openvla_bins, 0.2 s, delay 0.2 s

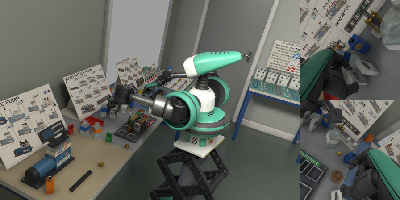R -15 -18 1818, -16 89 43, -92 -29 25, 25, tips 15 19 124, 15 74 125, 6 43 74, -10 40 66, -21 40 59. L -253 78 1701, -28 94 20, 87 34 -37, 16, tips 15 -24 124, 15 -67 125, 6 -44 66, -10 -40 59, -21 -39 54. Base. Camera 882, 17 -89 -42

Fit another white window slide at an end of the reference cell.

128 128 128 128 128 128 68 128 128 128 128 128 128 128 128 128 128 128 128 128 128 128 133 101 111 128 128 128 4 128 128 128 128 128 128 128 127 127 127 127 127 128 128 128 128 128 128
